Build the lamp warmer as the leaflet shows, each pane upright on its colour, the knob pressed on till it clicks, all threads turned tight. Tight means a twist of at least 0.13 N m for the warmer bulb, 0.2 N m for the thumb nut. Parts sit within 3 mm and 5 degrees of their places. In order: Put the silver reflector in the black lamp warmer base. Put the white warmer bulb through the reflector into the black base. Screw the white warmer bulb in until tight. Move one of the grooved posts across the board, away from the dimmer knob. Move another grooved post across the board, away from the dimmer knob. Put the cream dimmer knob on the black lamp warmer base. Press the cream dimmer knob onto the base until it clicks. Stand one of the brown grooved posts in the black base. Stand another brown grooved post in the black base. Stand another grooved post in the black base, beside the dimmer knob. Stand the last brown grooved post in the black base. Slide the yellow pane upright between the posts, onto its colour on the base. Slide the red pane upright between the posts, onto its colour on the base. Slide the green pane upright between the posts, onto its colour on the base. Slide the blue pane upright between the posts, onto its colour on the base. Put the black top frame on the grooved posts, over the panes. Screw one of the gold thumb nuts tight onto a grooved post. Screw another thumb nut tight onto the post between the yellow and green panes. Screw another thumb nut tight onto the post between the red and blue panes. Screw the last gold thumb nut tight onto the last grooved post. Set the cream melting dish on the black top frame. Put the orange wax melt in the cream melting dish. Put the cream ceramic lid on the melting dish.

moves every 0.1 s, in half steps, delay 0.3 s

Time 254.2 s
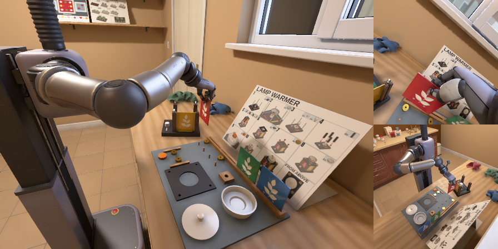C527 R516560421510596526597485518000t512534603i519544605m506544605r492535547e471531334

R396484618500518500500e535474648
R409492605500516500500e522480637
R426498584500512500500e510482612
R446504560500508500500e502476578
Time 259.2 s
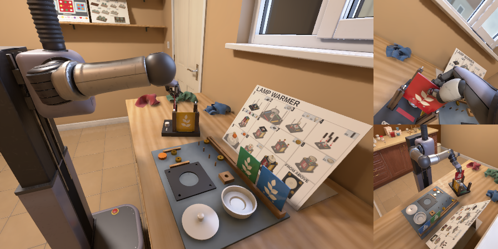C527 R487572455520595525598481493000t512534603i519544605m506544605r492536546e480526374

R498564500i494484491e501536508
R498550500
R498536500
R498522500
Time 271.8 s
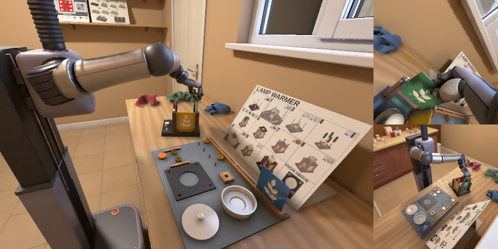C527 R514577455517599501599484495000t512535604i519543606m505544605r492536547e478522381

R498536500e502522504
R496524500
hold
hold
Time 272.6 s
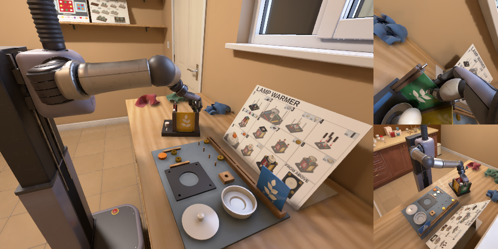C527 R514589455517599501599483495000t512534604i520544606m505544605r492536547e479528382

Rt500501500i500499500m500499500
R498496500t500499500i500502500m500501500
R498494500t500498499i499503499m499503499
R498480500t500497499i500506500m500504499
R500462500t500493500i500510500m500508500r500499502
R503436490500498500500i500506500m500506501r500499504
R510420471m500503500r500498505
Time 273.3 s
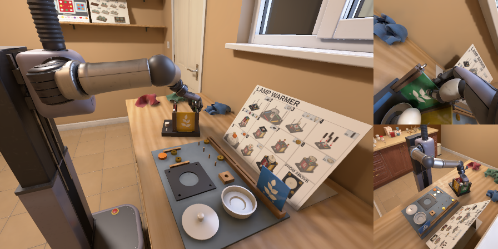C527 R514589455516599501599484495004t512531604i519547606m505548605r492536547e479527382

R525426430500494500500r500499505e502466418
R542444391498490500500r500499504e499476380
R554468362498486500500e491488350
R561482347498484500500e481498347
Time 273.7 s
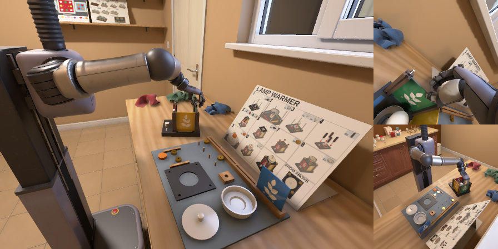C527 R516578451517599502599484497015t512525604i519553606m505553605r492534553e479521377

R559492345500484502500i501500500e469506348
R559496345500484500500e460512359
R559500345500486500500e450516367
R561502345498486500500e445522380
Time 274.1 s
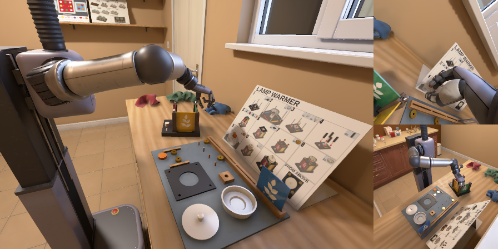C527 R525574428516599502599484505016t512525604i520553606m505553605r492533555e477520353

R561506345498486500500e442524394
R561506345498484500500e441526406
R561508345500484500500e444524422
R561508345500484500500e449522436
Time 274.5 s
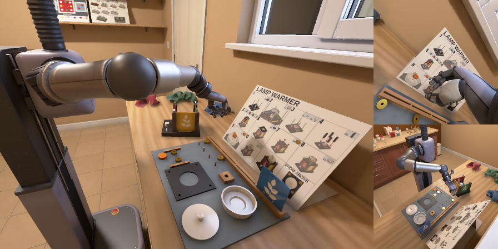C527 R535575403515599503598484513015t512525604i520553606m505553605r492533555e469523333

R561510345498486500500e456524449
R561510345498486500500
R561510347498486500500
R561510349498484498500
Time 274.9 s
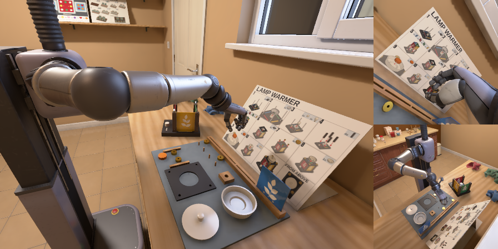C527 R545576378515599504596485522016t512525604i520553606m505553605r492533555e460527321

R556510360498486498500
R549508376498488498500
R539506403500490498500
R527504430500492498500
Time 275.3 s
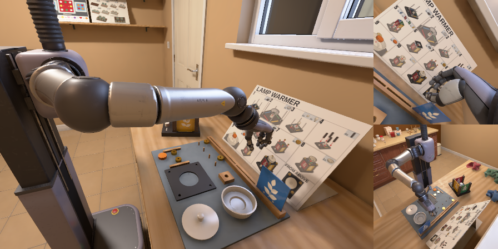C527 R555578353514599505594485529016t512525604i520553606m505553605r492533555e458529319

R515502459
hold
hold
hold
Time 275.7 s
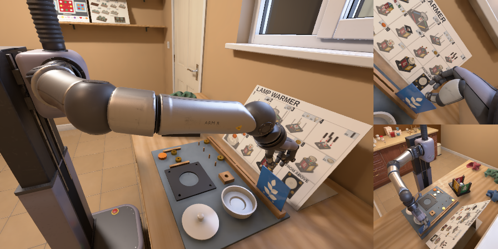C527 R561580340514599506593485534016t512525604i520553606m505553605r492533555e460531321

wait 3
R500514502
R500532502
R500552502
R500560502
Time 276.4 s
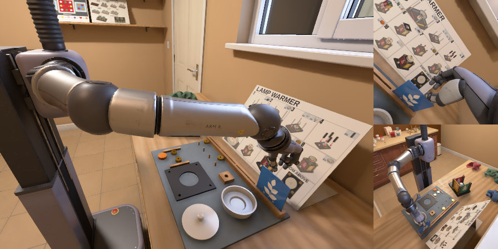C527 R561580339514599505593485534016t512525604i520553606m505553605r492533555e460531321

R498554502
R498542502
R498524502
R498512502
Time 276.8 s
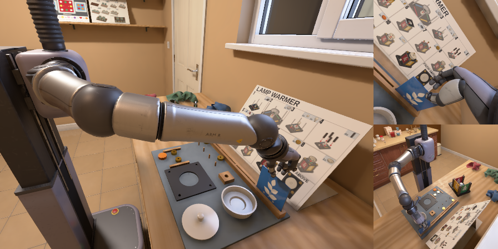C527 R562588339514599505593485534016t512525604i520553606m505553605r492533555e462534322

hold
hold
hold
Rt500504500i500495500m500497501
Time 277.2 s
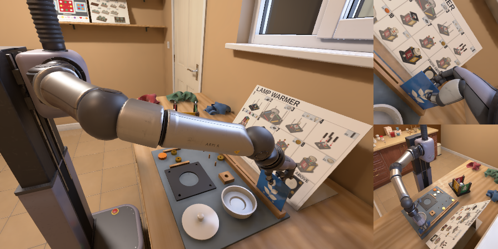C527 R562592339514599505593485534016t512525604i520553606m505553605r492533555e462535323

Rt500505500i500494500m500496501
Rt500505500i500494500m500495500
Rt500505500i499493500m500494500
Rt500505500i499494500m500494500
Rt500505500m500495500
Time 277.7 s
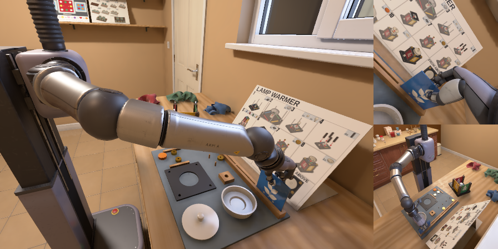C527 R562592339514599505593485534008t512529605i520549606m505550606r492533555e462535323

Rt501506498i499494498m500497498
Rt503519491i497488495m499492494r500501499
Rt505531483i495483492m499487491r500500497
Rt505534480i495482491m499485491
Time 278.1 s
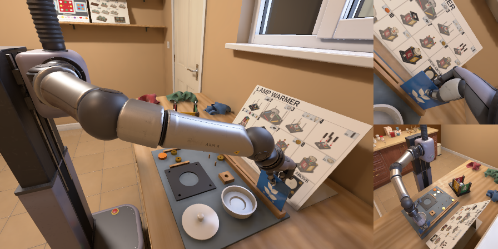C527 R562592339514599505593485534000t512532605i520544606m505545606r492533555e462535323

R498494502r500500498
R498478502r500500498
R496458504i494482490r500500498
R489434517500496500500r500500498e489480487
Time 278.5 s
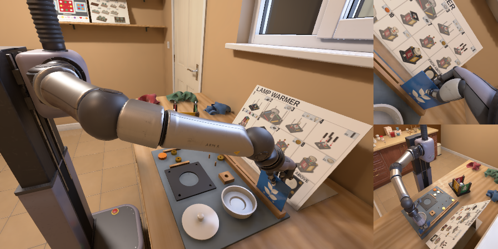C527 R562592339514599505593485534000t512534604i520543606m504543604r492533552e462535323

R481416538500490500500e483476483
R465414573500480500500i494482491r500501498e478480480
R449420604500472500500
R439432627498466500500
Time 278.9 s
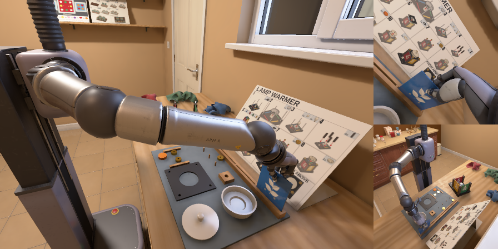C527 R561586340514599506592485535000t512534604i521542605m505544605r492534550e461532321

R434440637500464500500
R432448641500462500500r500501499
R430454643500460502500
R430458643500460502500
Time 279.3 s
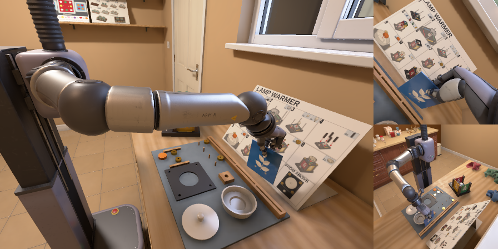C527 R554574356513599507586485548000t512534604i520542606m505544605r492535548e458529318

R430460645500460502500
R430462645500460500500e524486526
R428464646500460500500
R428466646500460500500
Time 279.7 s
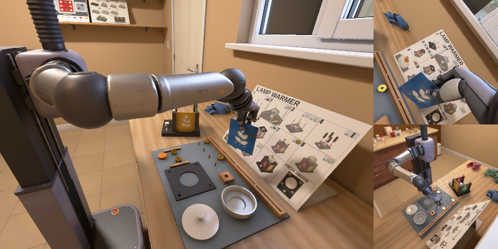C527 R543566379511599510574485566000t512534604i520542606m505544605r492536547e459526320

R430466645502462500500
R430468645502460500500
R431470647500460500500e541480565
R429474648500460500500
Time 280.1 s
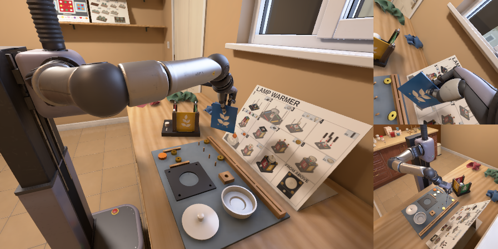C527 R532561402509599512558485580000t512534604i520542606m505544605r492536547e464523326

R429476648500460500500
R429478648500460500500
R429480648500460500500e537488600
R429486648500460500500
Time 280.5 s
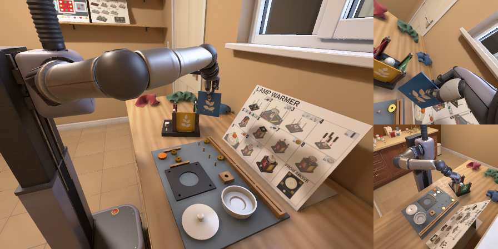C527 R521556425506599513539485591000t512534604i520542606m505544605r492536547e471519338

R430492645502462502500
R437500631502466500500
R444506612502470500500
R460516579500478500500
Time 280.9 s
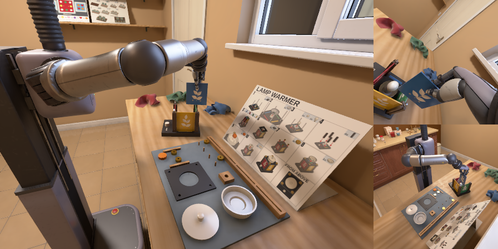C527 R510554449503599514518486597000t512534604i520542606m505544605r492536547e477517355

R472520552500486500500
hold
hold
R496502504
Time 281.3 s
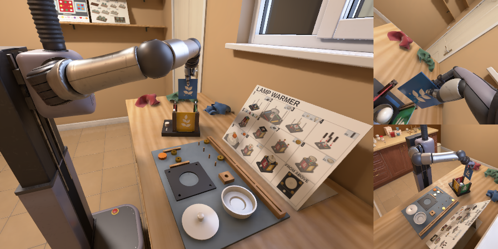C527 R502555466500599514502486599000t512534604i520542606m505544605r492536547e478518368

Re502510500
hold
hold
hold
